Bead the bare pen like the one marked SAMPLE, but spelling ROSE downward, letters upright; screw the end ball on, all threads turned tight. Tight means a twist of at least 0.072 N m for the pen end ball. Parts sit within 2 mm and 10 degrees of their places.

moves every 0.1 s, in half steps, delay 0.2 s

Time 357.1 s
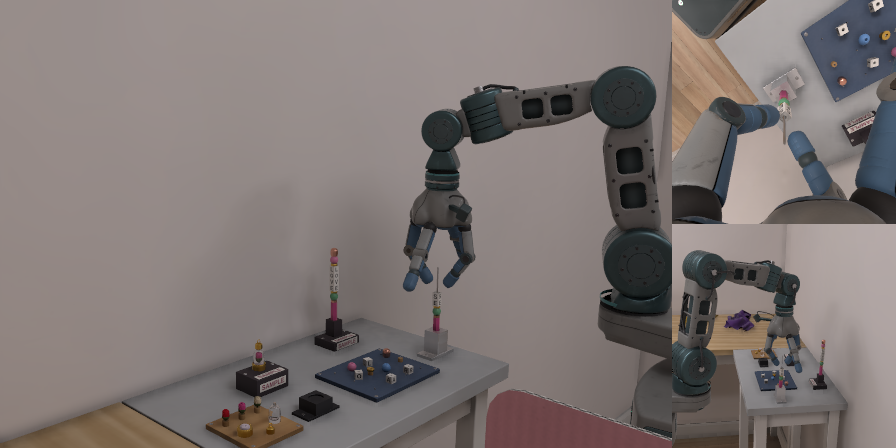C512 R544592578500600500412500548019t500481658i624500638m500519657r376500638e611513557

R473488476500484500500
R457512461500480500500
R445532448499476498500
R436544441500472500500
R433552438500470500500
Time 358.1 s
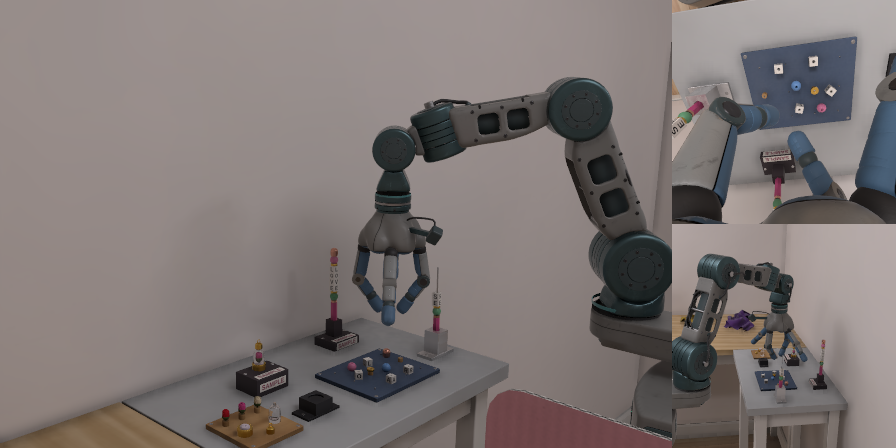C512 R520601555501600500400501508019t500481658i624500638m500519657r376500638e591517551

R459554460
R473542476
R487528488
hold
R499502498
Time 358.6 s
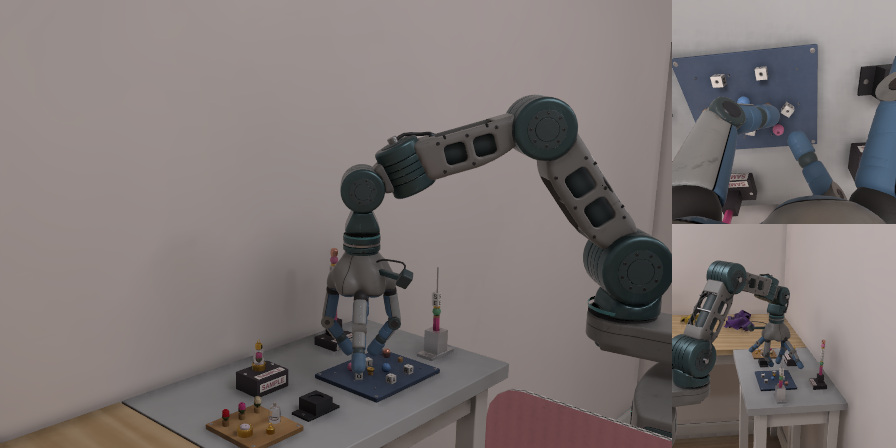C512 R509615544501600500400501506019t500481658i624500638m500519657r376500638e576524545

hold
hold
R501514502
R503528501500498500500
R500532500500496500500
R500528500
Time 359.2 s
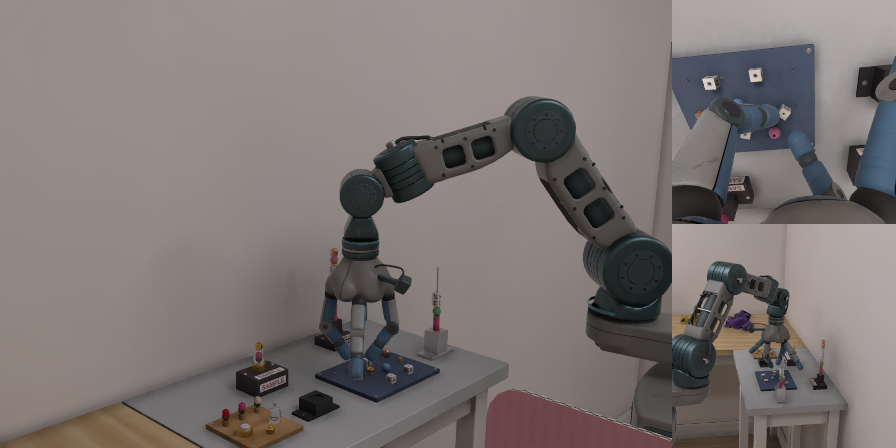C512 R508616544500600500400500506019t500481658i624500638m500519657r376500638e575525544

R500520500
R500514500
R500508500
R502506499
hold
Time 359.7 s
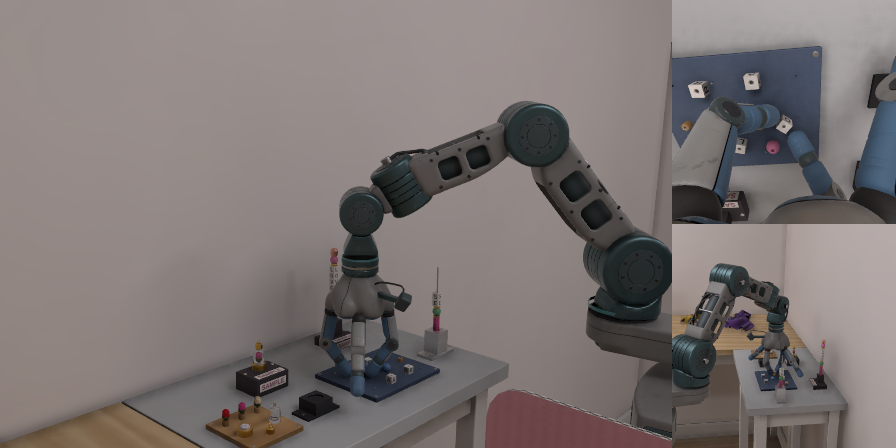C512 R508624544500600500400500504019t500481658i624500638m500519657r376500638e573527545

R500502500t500506499m500496500
Rt500505500
Rt500505500m500496500
Rt500505500m500496500
Rt500501500m500499500
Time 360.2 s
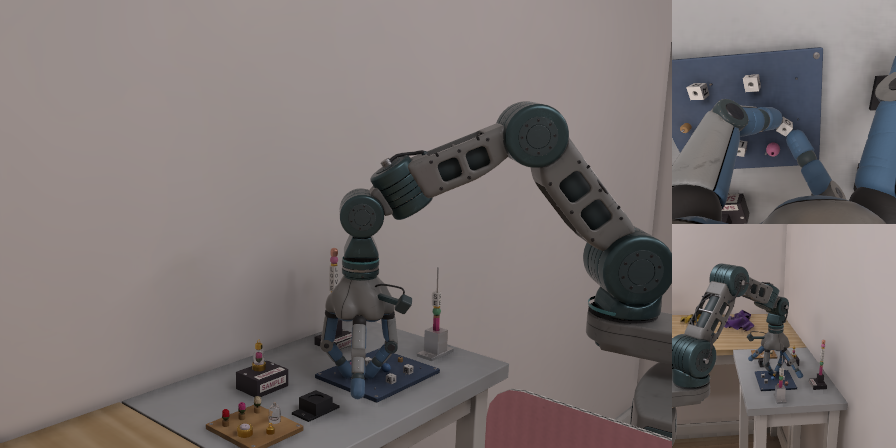C512 R508624544500600500400500504014t500484657i624500638m500517657r376500638e573527544

Rt500503498i499500501m500495497r502500502
Rt500502498i496500503r505500505
Rt500504498i495500504m500494497r507500506
Ri495500505m500495498r506500505
Ri493500505
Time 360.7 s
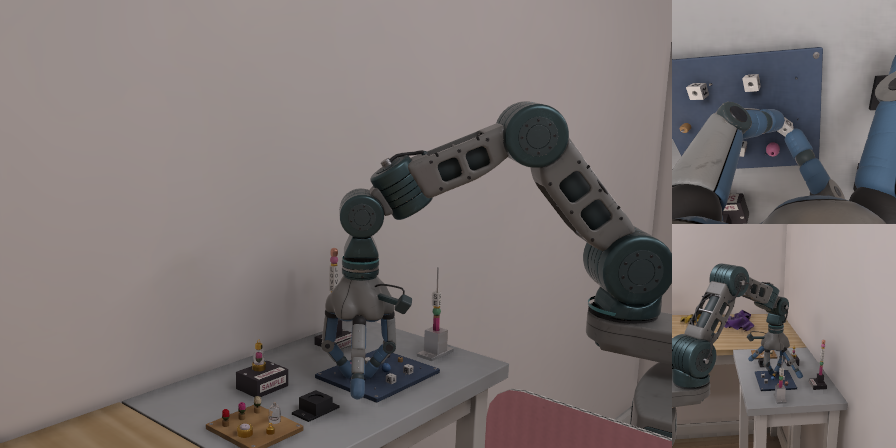C512 R508624544500600500400500504009t500487657i623500639m500515657r378500640e573527544

Ri493500505r504500503
hold
Ri497500502r504500502
R500494500
R501482502r502500502
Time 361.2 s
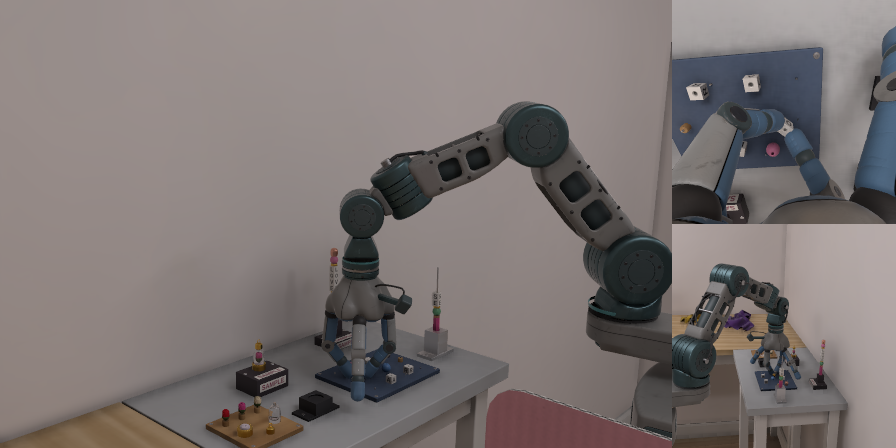C512 R508624544500600500400500504008t500487657i613500647m500515657r386500646e573527544

R510466509500506500500
R523452521500516500500
R537440535500524500500t500503499r498500498
R548432546500528500500r495500496
R556430551500530500500r497500497
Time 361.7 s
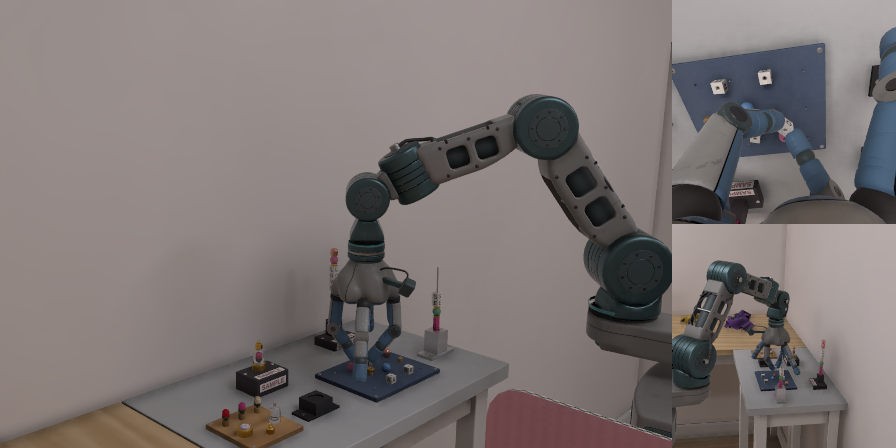C512 R511616547500600500401500511008t500487657i612500648m500515657r388500648e577524545

R558432555500530500500r502500501
R558432555499530498500
R558434555499530498500e563482525
R560434554499530498500
R560434556499532498500
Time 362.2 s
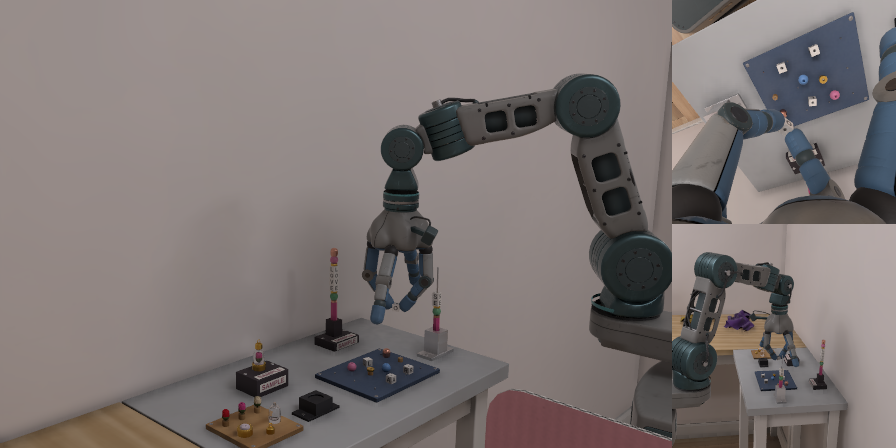C512 R526598560500600500407500538008t500487658i612500648m500515657r387500647e594516551

R557438553499530498500
R553444548500526500500
R545454543500522500500
R533466530501516497500
R518480519501510497500
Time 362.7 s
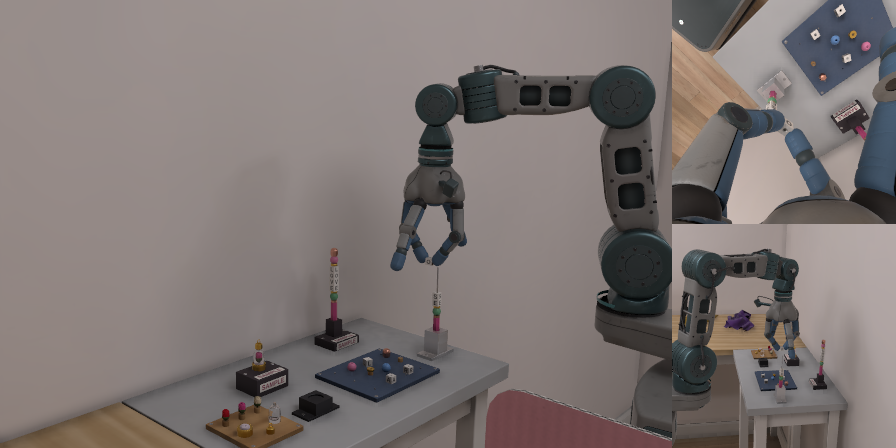C512 R541582574499600500420499561008t500487658i612500648m500515657r388500647e610513555

R507492508
hold
hold
hold
hold
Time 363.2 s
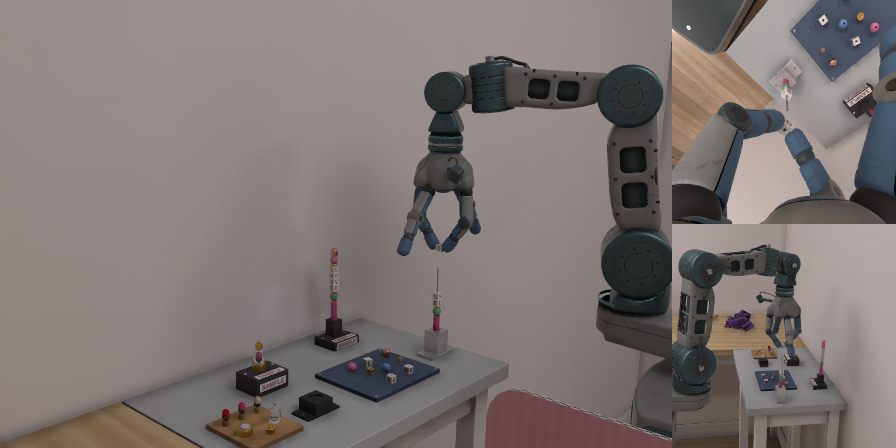C512 R545578578500600500425500566008t500487658i612500648m500515657r388500647e613512555

R496512500500492500500
R494526500500488500500
R496528500500490500500
R499524498
R500518500
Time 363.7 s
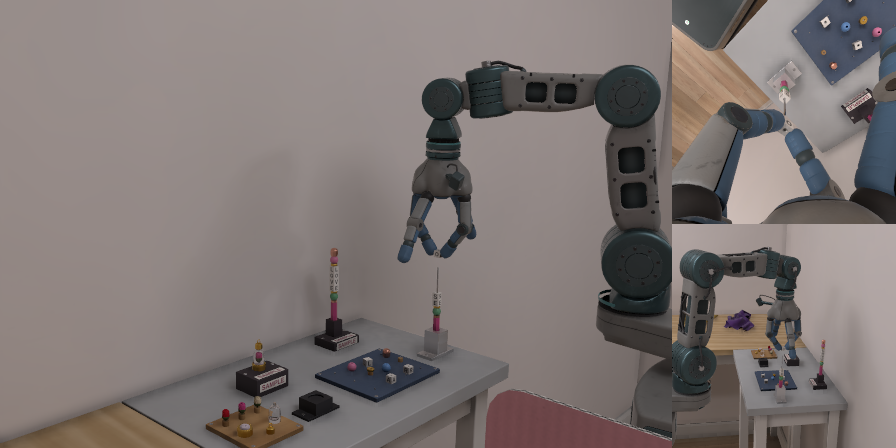C512 R544581578500600500421500561008t500487658i612500648m500515657r388500647e612512556

R500514500
R500512500
R500512500
R500514500
R501518502
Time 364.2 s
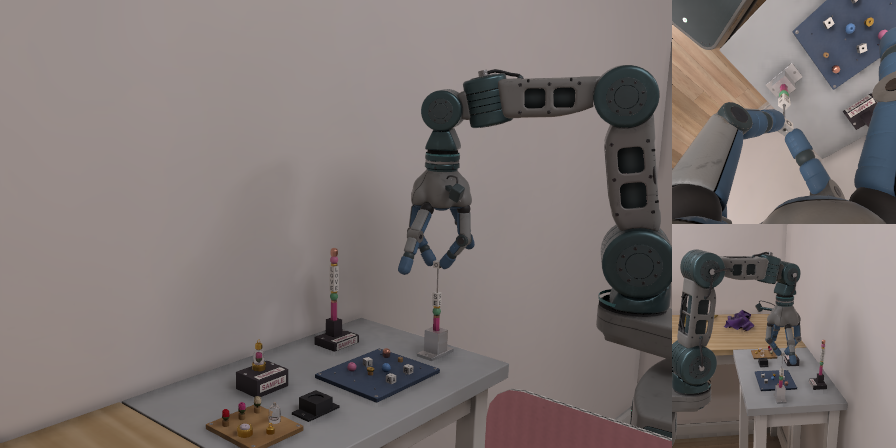C512 R544586577500600500420500560008t500487658i612500648m500515657r388500647e612512556

R500524500
R500528500
R502532499
R500532500
R500526500
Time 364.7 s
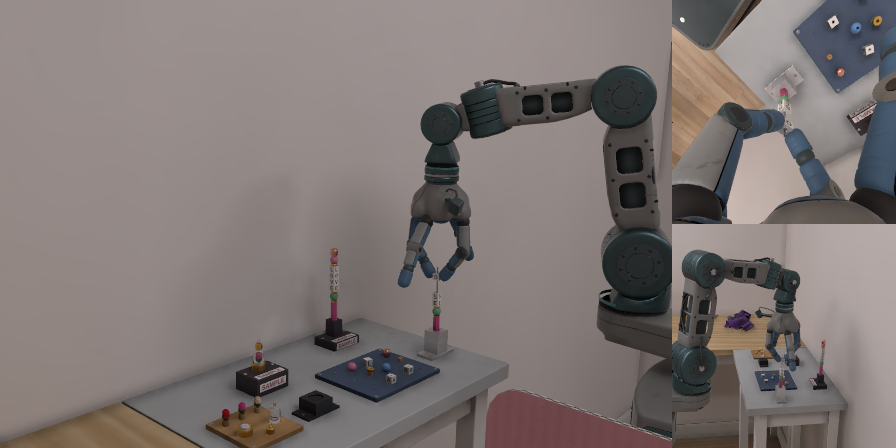C512 R544592578500600500420500560008t500487658i612500648m500515657r388500647e611513557

R500518500t500502499m500496499
Rt500501500m500499500
Rt500499500m500501500
R500500500t500497500m500503500
Rt500496499m500504499
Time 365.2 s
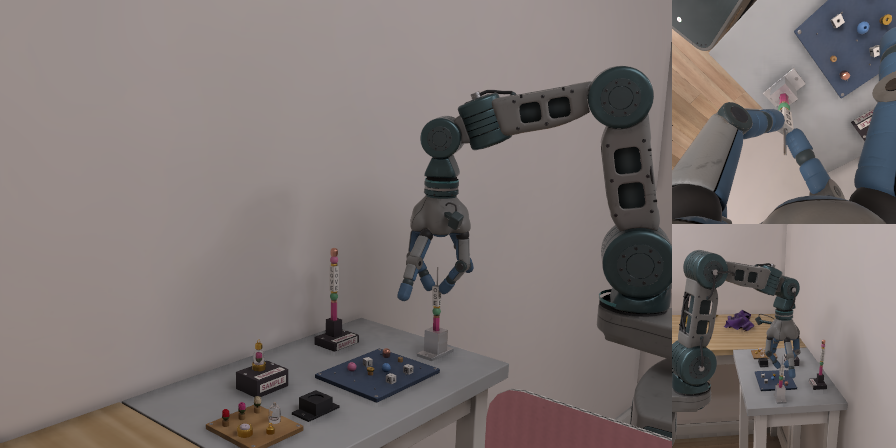C512 R544597577500600500420500560009t500487658i612500648m500516658r388500647e610513557

Rt500497500
Rt500497500i506500496m500501500r494500496
Ri509500493r491500494
Rt500498500i509500493r491500493
Ri507500495r494500495
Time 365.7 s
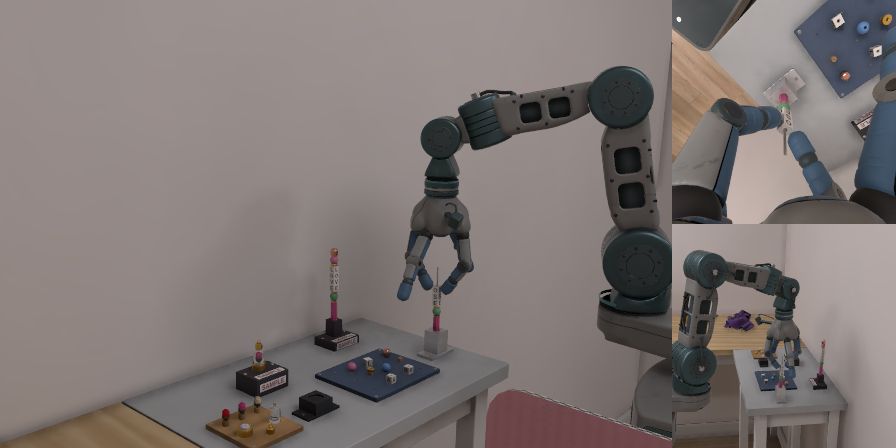C512 R544597577500600500420500560018t500482657i615500646m500519657r384500645e610513557

hold
Ri502500498r498500498
hold
R500496500r499500499
R500480500500502500500
R500460500
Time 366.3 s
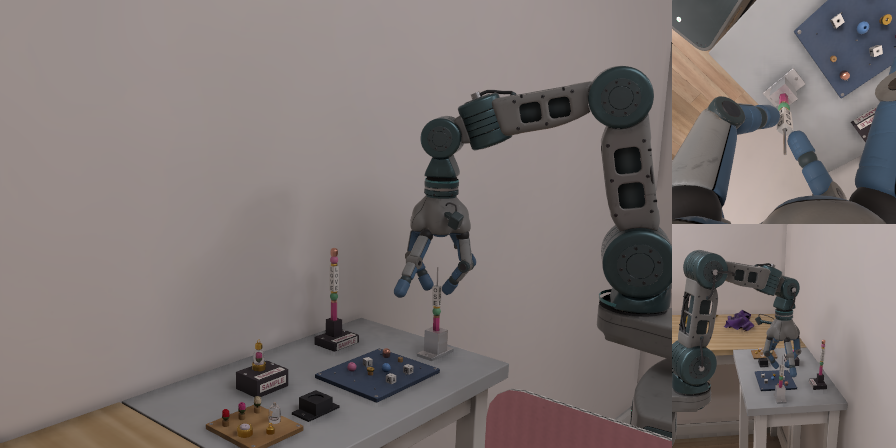C512 R544597577500600500420500560019t500481657i624500639m500519658r377500639e610513557

R500446500500508500500
R499442498500512500500
R494456490500512500500
R487480477500510500500
R479510463500512500500
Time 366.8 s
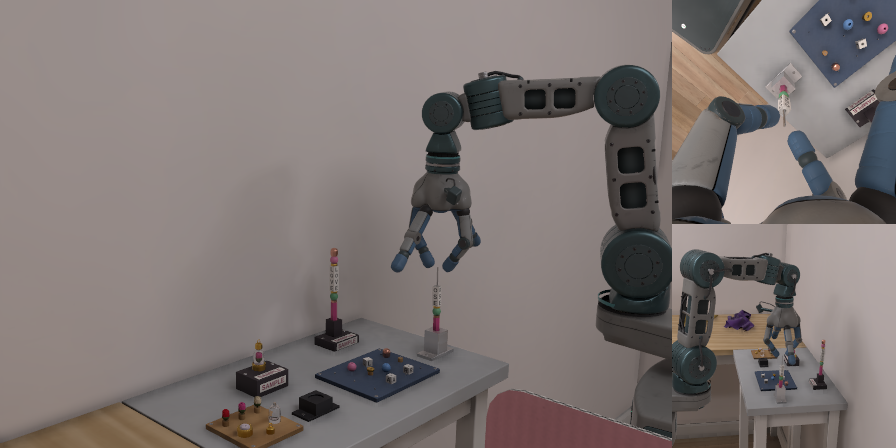C512 R544585577500600500424500565019t500481657i624500638m500519658r376500638e612512556

R474534450500514500500
R468556441500518500500
R464568437500518500500
R467576438500514500500
R468578441
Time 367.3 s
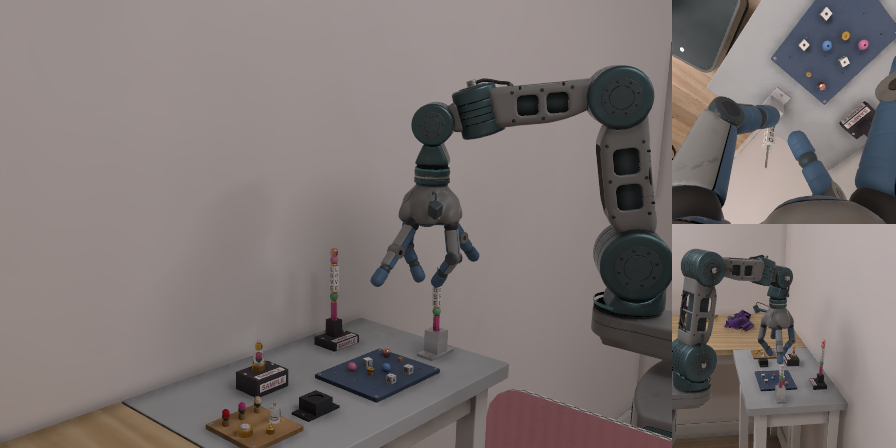C512 R537592565500600501434500575019t500481657i624500638m500519658r376500638e608513552

R473574448
R477568457
R485556472
R492542484
R497522493
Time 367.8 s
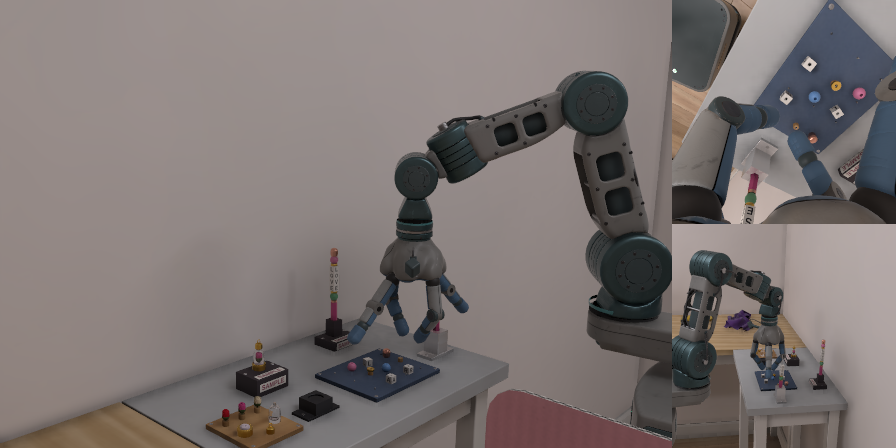C512 R530612552501600501437500578019t500481657i624500638m500519658r376500638e595515547

hold
hold
hold
R501514502
R503528503
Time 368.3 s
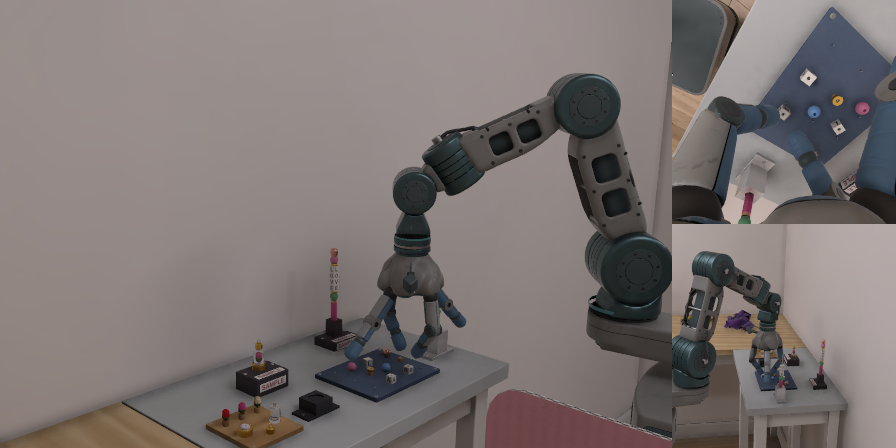C512 R529616550500600501437500578019t500481657i624500638m500519658r376500638e592516547

R503532501
R500528500
R500520500
R501514502
R501508502
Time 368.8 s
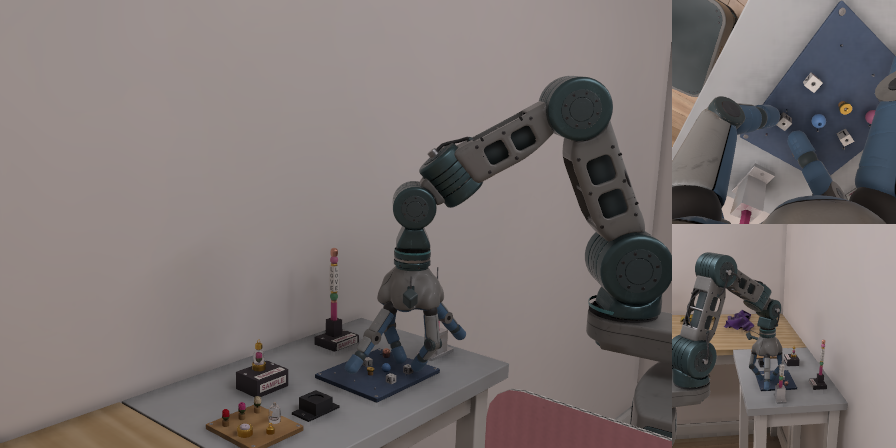C512 R529622550500600500437500578019t500481657i624500638m500519658r376500638e589517547

R500506500
hold
hold
Rt500505500m500495500
hold
Rt500505500m500495500
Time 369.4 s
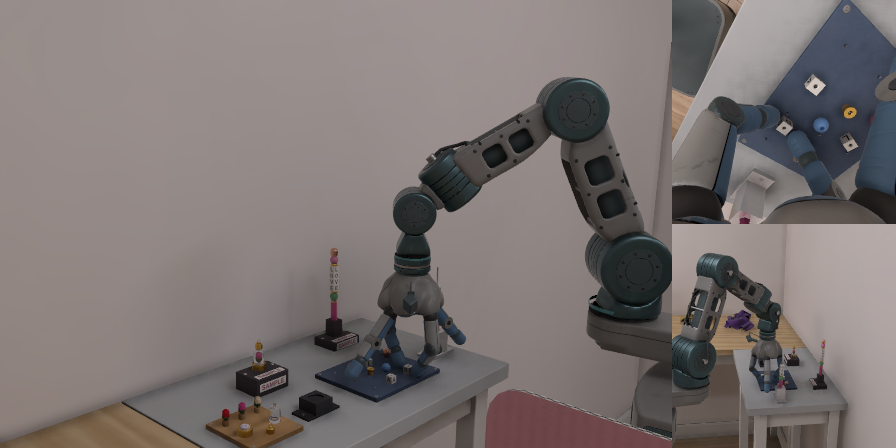C512 R529624550500600500437500578019t500481657i624500638m500519658r376500638e588517547

Rt500505500m500495500
Rt500501499m500498499
Rt500502498i498500501m500495497r502500501
Ri496500503r504500503
Rt500504499i494500505m500494498r506500505
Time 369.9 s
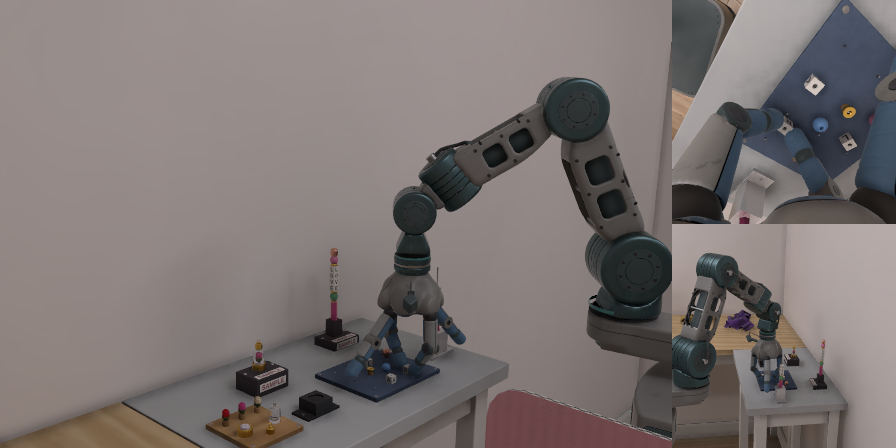C512 R529624550500600501437499578009t500486658i624500639m500514658r376500639e588517547

Ri495500504r505500504
Ri495500504r505500504
Ri495500504r505500504
hold
Ri496500503r504500503
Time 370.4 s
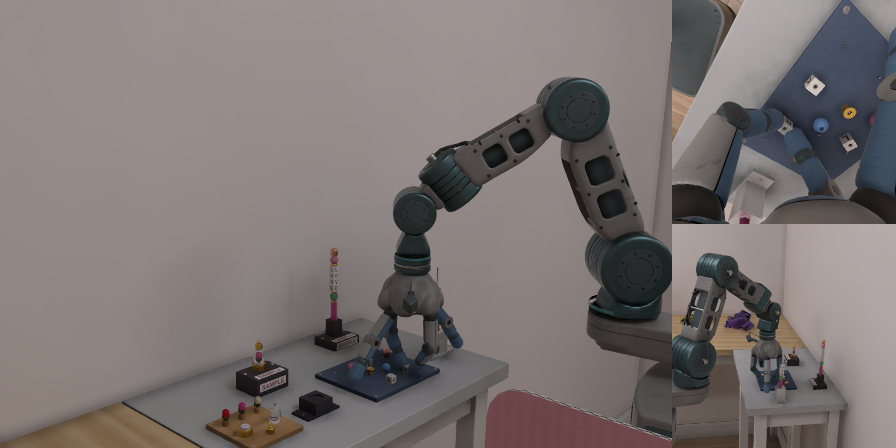C512 R529624550500600501437500578008t500486658i616500644m500514658r384500644e588517547

R500494500
R501482502
R504464509
R512448519
R519434533
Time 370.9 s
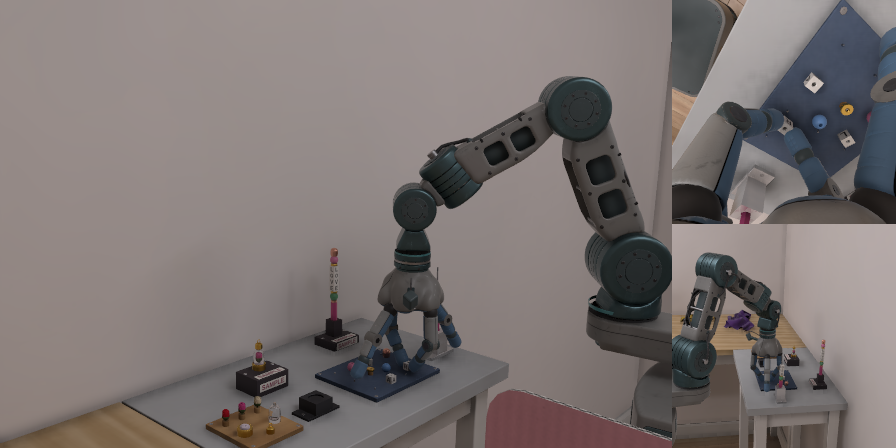C512 R529621551500600501437500578008t500486658i612500648m500514658r388500648e589517547

R523422543e552488523
R526418550e553490525
R530418555499494498500e548492518
R530420555499488498500
R530420555499482498500
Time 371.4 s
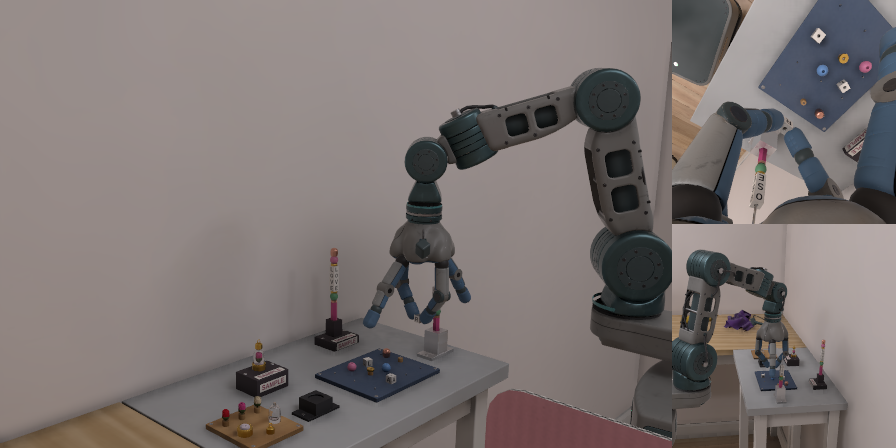C512 R535602561500600500437499578008t500486658i612500648m500514658r388500648e601514551

R529424553500478500500
R528430549500478500500
R522442541499482498500
R517458532501488497500
R508474520502494499500
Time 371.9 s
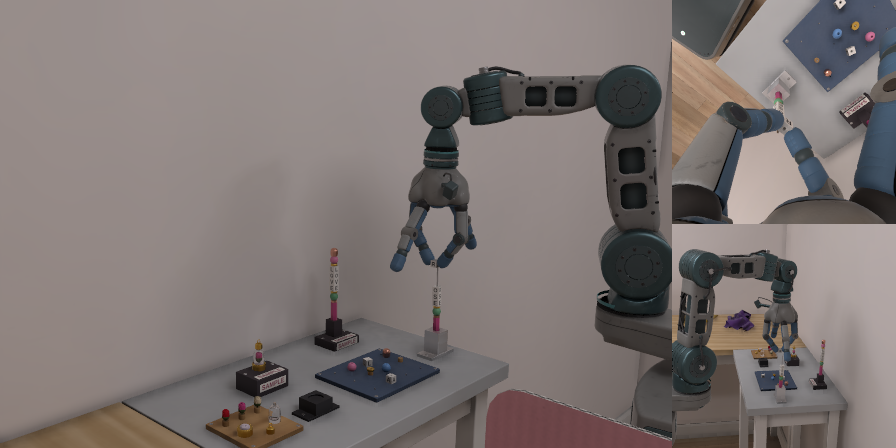C512 R543582575499600500424499565008t500486658i612500648m500514658r388500648e612512555

R503488507500498500500
hold
R500502500
hold
hold
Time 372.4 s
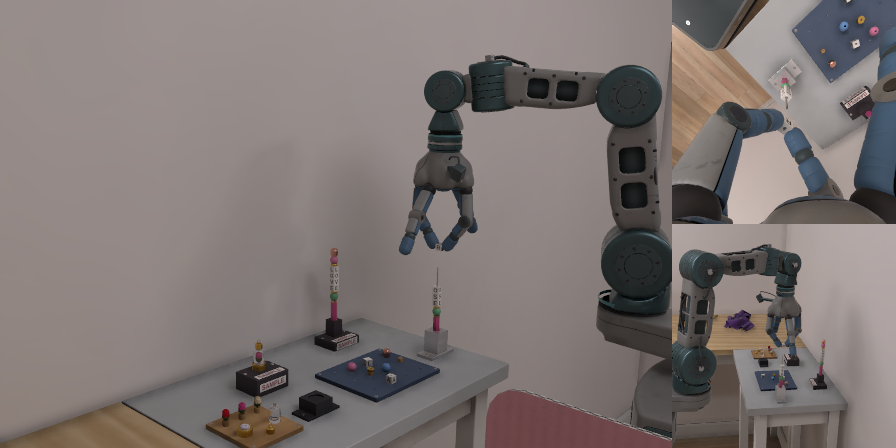C512 R544578578500600500422500562008t500486658i612500648m500514658r388500648e613512556

R497514499
R495528498500502500500
R495530498
R497524499
R500518500
R500514500
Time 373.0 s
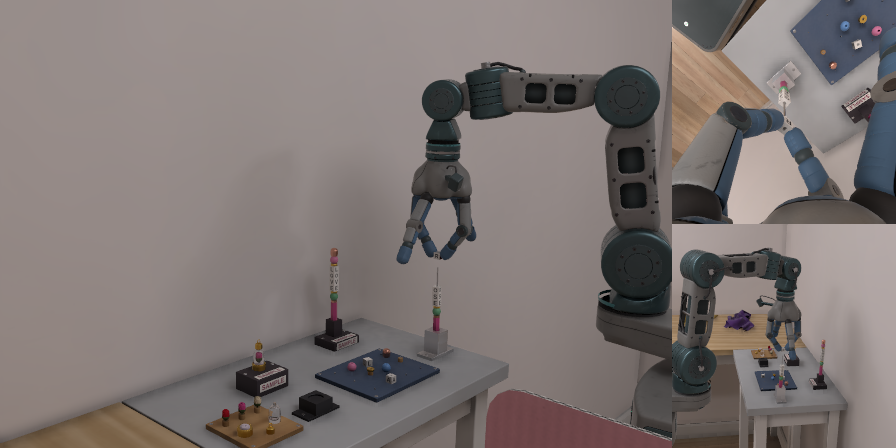C512 R544581578500600500422500563008t500486658i612500648m500514658r388500648e612513556

R500512500
R500512500
R500514500
R500518500
R502526499
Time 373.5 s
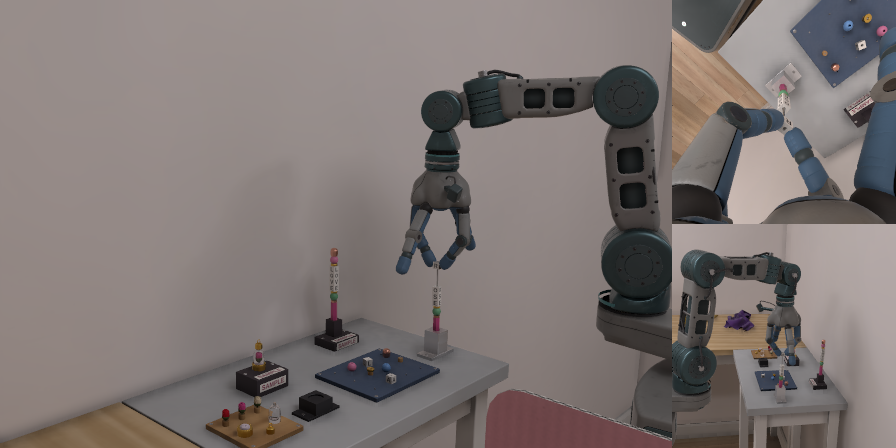C512 R543586578500600500422500563008t500486658i612500648m500514658r388500648e612513556

R500530500
R500526500
R500520500t500502499m500495498
Rt500501499m500499499
R500504500t500499500m500501500
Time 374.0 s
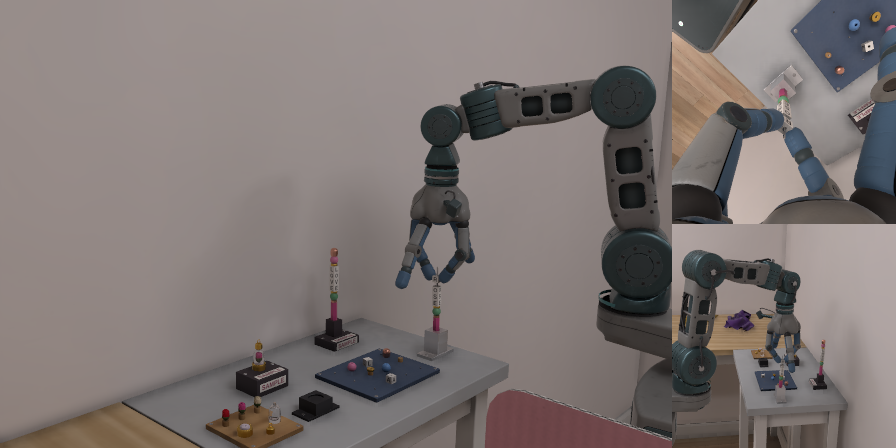C512 R543593578500600500422500563008t500486658i612500648m500514658r388500648e611513557

Rt500497500m500503500
Rt500495500m500505500
hold
Rt500498500i506500496r494500496
Ri509500493m500500499r491500493
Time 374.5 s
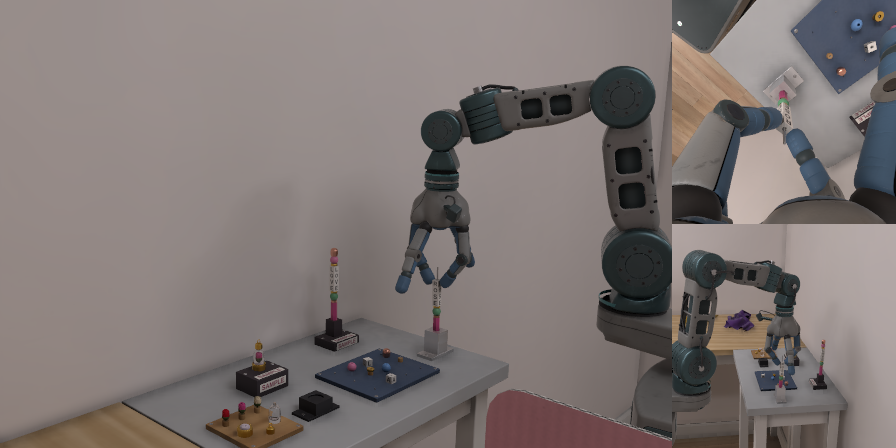C512 R544594578500600500422500563014t500483658i612500648m500517658r388500648e611513557

Ri509500493r491500493
Ri506500495r494500495
Ri504500496r496500496
hold
hold
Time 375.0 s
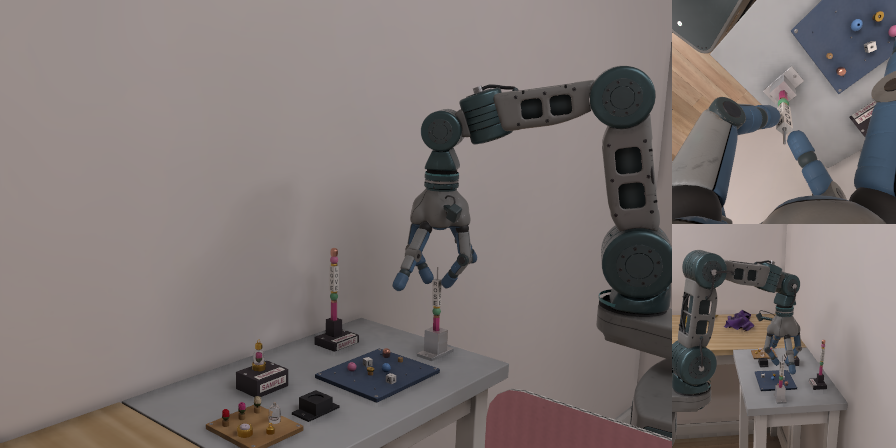C512 R544594578500600500422500563018t500481658i621500641m500518657r379500641e611513557

R501480502500502500500
R500460500
R497450497500506500500
R489450489500510500500
R473458474500512500500
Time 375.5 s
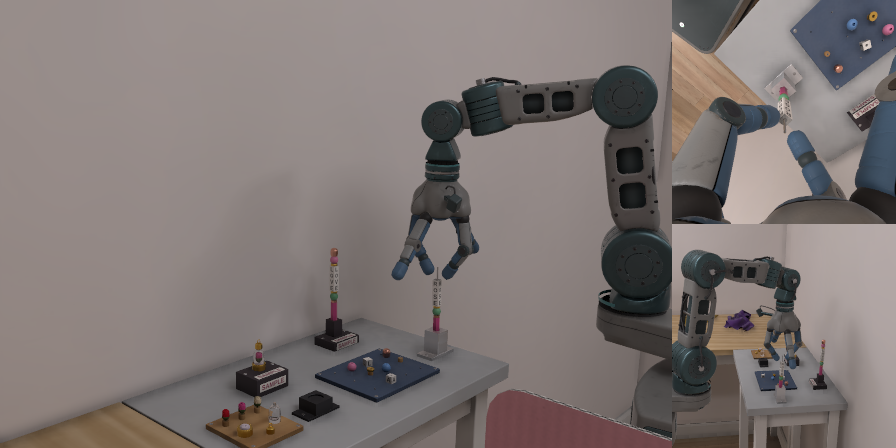C512 R544589578500600500423500564018t500481658i623500639m500518657r376500639e612513556

R455470455500514500500
R438486440500516500500
R431500433500518500500
R430516431500520500500
R433534432500520500500
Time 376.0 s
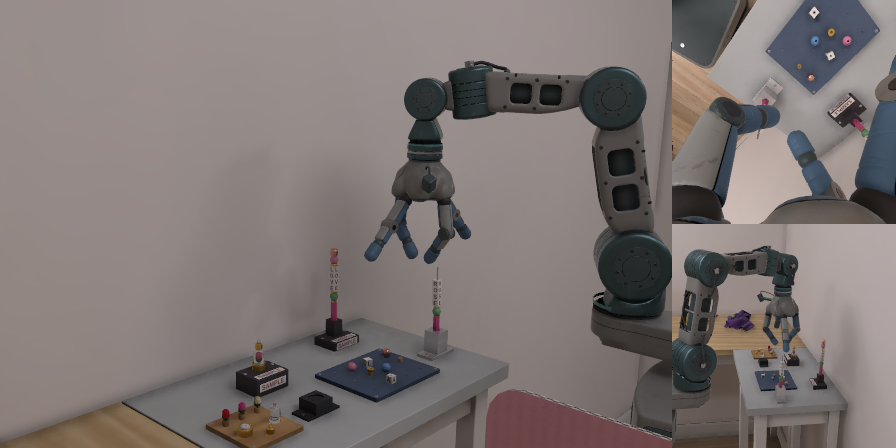C512 R533581567500600500432500573018t500481658i624500639m500518657r376500639e605513553

R440554440500520500500
R448570449500518500500
R459582462501512502500
R469590471
R483590483
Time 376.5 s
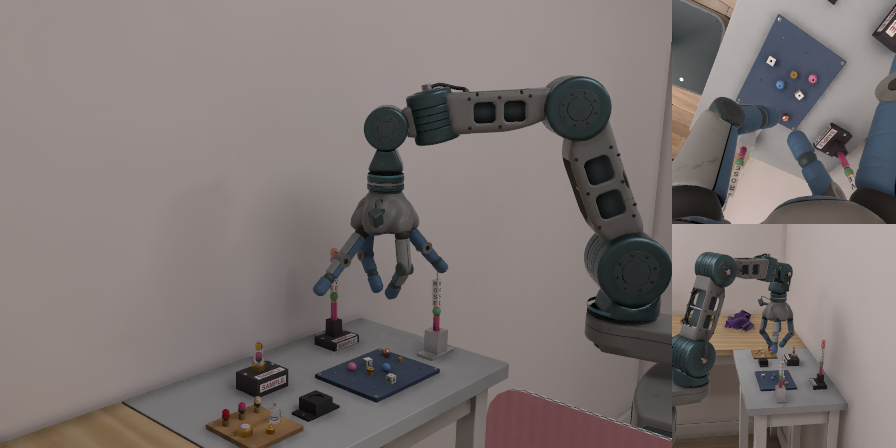C512 R517593551501600500446500584018t500481658i624500639m500518657r376500639e589517546

R490584491
R496564495
R499544498
R500524500
R501508502
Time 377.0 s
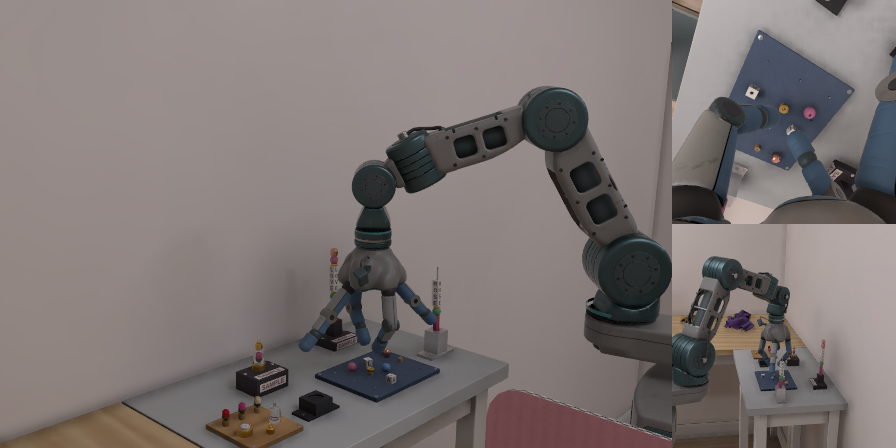C512 R513614548500600500447500585018t500481658i624500639m500518657r376500639e580521544

hold
hold
R500514500
R500528500
R500532500
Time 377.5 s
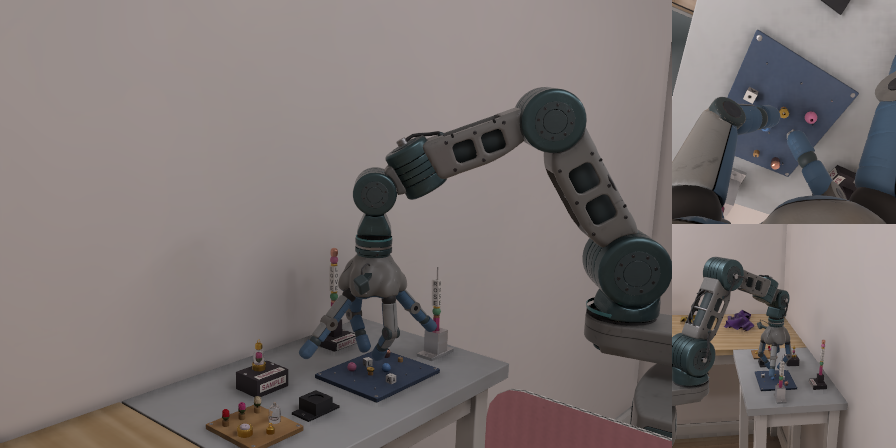C512 R513616548500600500447500585018t500481658i624500639m500518657r376500639e579521544

R503528501
R503520501
R500514500
R499508498
R500506500
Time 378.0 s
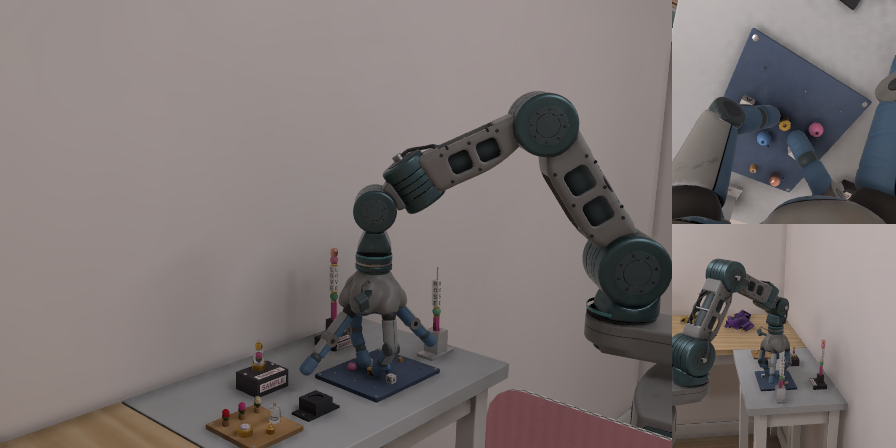C512 R513623548500600500447500585018t500481658i624500639m500518657r376500639e577523544

hold
hold
Rt500505500m500496500
hold
Rt500505500m500495500
Rt500505500m500495500
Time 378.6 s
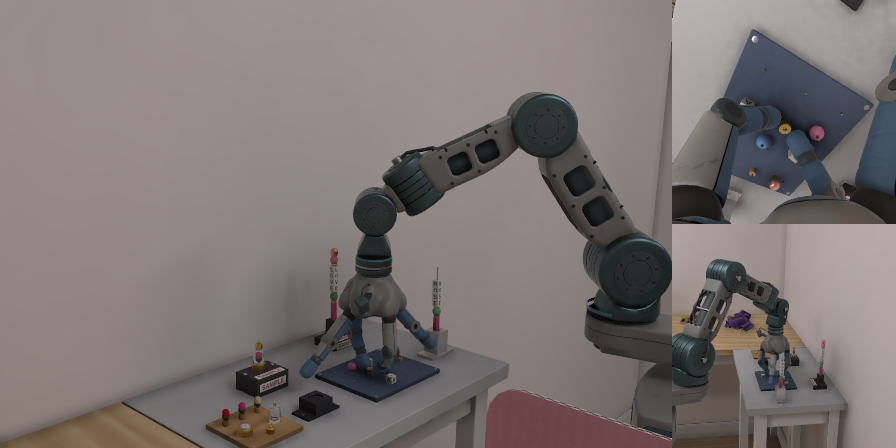C512 R513624548500600500447500585013t500484658i624500639m500517657r376500639e576523544

Rt500501500m500499500
Rt500501499i499500501m500498499r501500501
Ri498500502m500498498r502500502
hold
Ri498500502r502500502
hold
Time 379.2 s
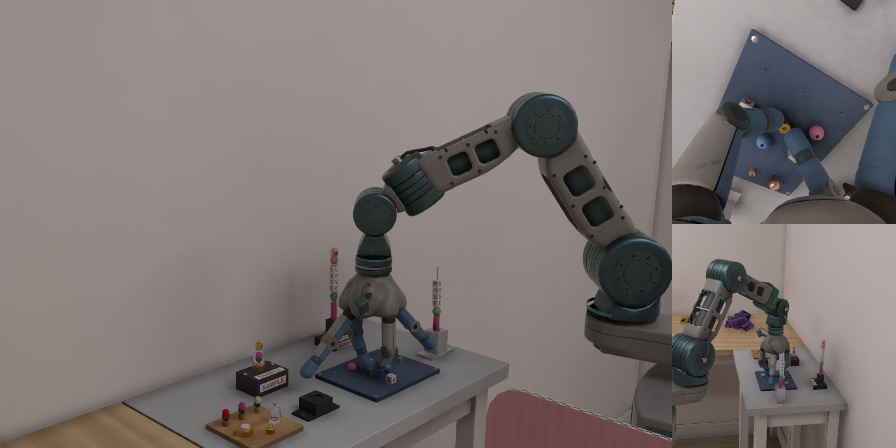C512 R513624548500600500447500585009t500486657i622500640m500514657r378500640e576523544

hold
R500488500
R501470502e514494508
R501442502
R505420507
R510404509
R517396517
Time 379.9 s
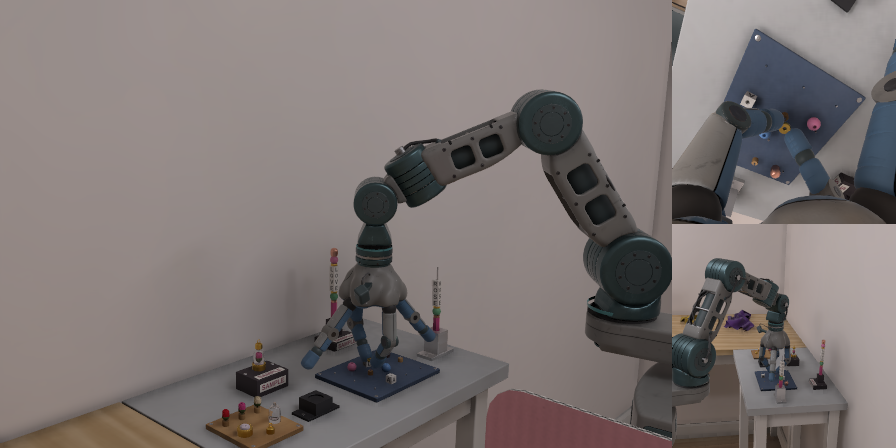C512 R514618548500600500447500585009t500486657i621500641m500514657r379500641e579522545

R528396528
R538402537499500498500
R549414548499498498500
R559428558499494498500
R567446566499480498500
